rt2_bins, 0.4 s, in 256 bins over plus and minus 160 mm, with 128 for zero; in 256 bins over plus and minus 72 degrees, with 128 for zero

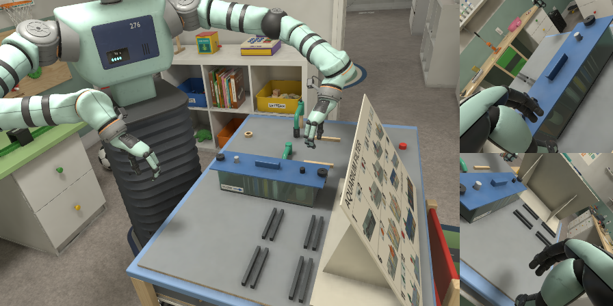R 461 -130 921, -1 0 -100, 87 50 -1, 37, tips 12 14 104, 20 64 105, 5 64 105. L 584 317 890, 0 0 -100, -36 93 0, 37, tips 13 -15 104, 20 -64 105, 6 -64 105. Base. Camera 1160 -258 1364, -75 40 -52, 52 84 -11

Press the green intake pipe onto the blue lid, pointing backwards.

0 128 128 128 128 128 128 138 128 128 128 128 128 128 128 128 128 79 162 141 128 128 95 147 128 127 128 128 128 128 128 129 128 128 128 128
